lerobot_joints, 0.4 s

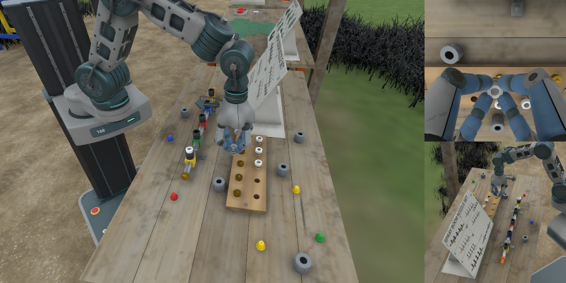R joints -15 -21 24 100 0 55 -52, 547 271 109, 1 0 -100, 5 100 0, 17, tips 0 -18 156, 18 0 157, 0 18 157, -18 0 157. Torso joints 586. Base. Camera 943 -108 588, -61 46 -65, 61 79 -2
{"j1.pos": -14.6, "j2.pos": -20.6, "j3.pos": 24.0, "j4.pos": 100.4, "j5.pos": 0.2, "j6.pos": 55.1, "j7.pos": -52.4, "grip.pos": 11, "thumb_x.pos": 0.0, "thumb_y.pos": -18.1, "thumb_z.pos": 156.4, "index_x.pos": 17.9, "index_y.pos": 0.0, "index_z.pos": 156.7, "middle_x.pos": 0.0, "middle_y.pos": 18.1, "middle_z.pos": 157.1, "ring_x.pos": -18.4, "ring_y.pos": 0.0, "ring_z.pos": 156.9, "t1.pos": 586.0, "forward.pos": 0.0, "left.pos": 0.0, "turn_left.pos": 0.0}

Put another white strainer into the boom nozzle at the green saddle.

{"j1.pos": -15.6, "j2.pos": -26.7, "j3.pos": 6.0, "j4.pos": 121.0, "j5.pos": 0.0, "j6.pos": 53.0, "j7.pos": -45.2, "grip.pos": 2, "thumb_x.pos": 0.0, "thumb_y.pos": -10.0, "thumb_z.pos": 152.6, "index_x.pos": 4.8, "index_y.pos": 0.0, "index_z.pos": 149.9, "middle_x.pos": 0.0, "middle_y.pos": 3.9, "middle_z.pos": 149.8, "ring_x.pos": -4.1, "ring_y.pos": 0.0, "ring_z.pos": 150.4, "t1.pos": 586.0, "forward.pos": 0.0, "left.pos": 0.0, "turn_left.pos": 0.0}
